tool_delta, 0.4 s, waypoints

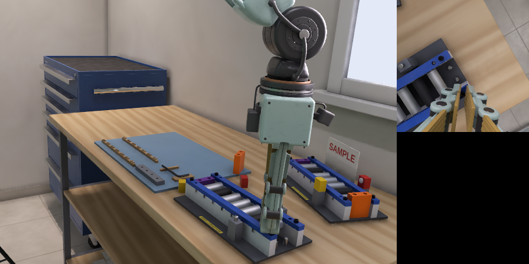R 155 351 663, 0 100 0, -10 0 -100, 9. Base. Camera 429, 2 27 96, 100 -6 0

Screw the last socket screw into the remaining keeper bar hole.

R500500500500500529491 B500500500
